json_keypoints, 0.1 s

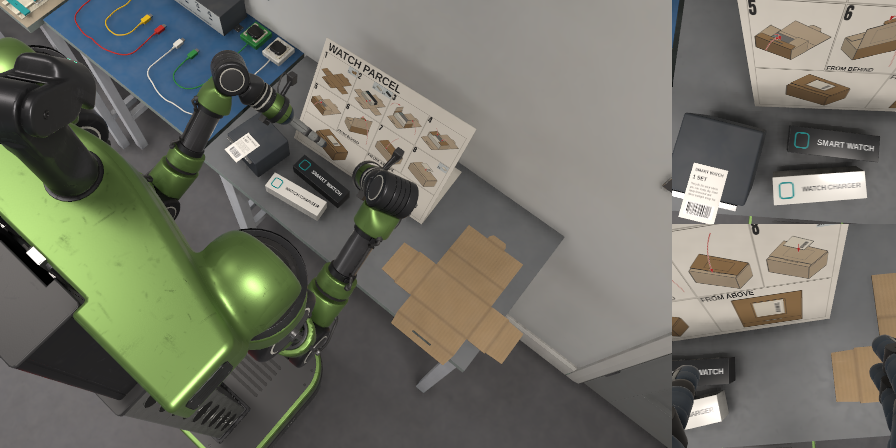R 501 -146 201, 40 0 -91, 0 -100 0, 126, tips 0 -75 146, 12 74 147, -12 74 147. L 499 133 198, 39 0 -92, 1 -100 0, 126, tips 0 100 129, 12 -100 131, -12 -100 131. Base. Camera -6 -431 1349, 30 25 -92, 65 -76 1
{"right": {"points": [452.3, -145.5, 310.4, 500.7, -72.9, 200.3, 500.9, -219.0, 200.9], "thumb": [0.0, -74.9, 145.6], "index": [11.5, 73.7, 146.7], "middle": [-11.5, 73.7, 146.7]}, "left": {"points": [452.1, 132.5, 307.9, 499.9, 59.7, 197.7, 499.1, 205.8, 197.6], "thumb": [0.0, 99.9, 129.3], "index": [11.5, -99.7, 130.6], "middle": [-11.5, -99.8, 130.7]}, "base": [0.0, 0.0, 0.000]}

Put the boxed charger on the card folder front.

{"right": {"points": [452.5, -145.6, 310.2, 500.8, -73.0, 200.1, 500.9, -219.1, 200.7], "index": [11.5, 73.6, 146.8], "middle": [-11.5, 73.6, 146.8]}, "left": {"points": [441.3, 110.0, 281.7, 478.8, 38.8, 166.5, 472.2, 184.8, 166.8], "thumb": [0.0, 95.0, 133.2], "index": [11.5, -93.0, 135.2], "middle": [-11.5, -94.1, 134.3]}, "base": [0.1, 0.1, 0.000]}
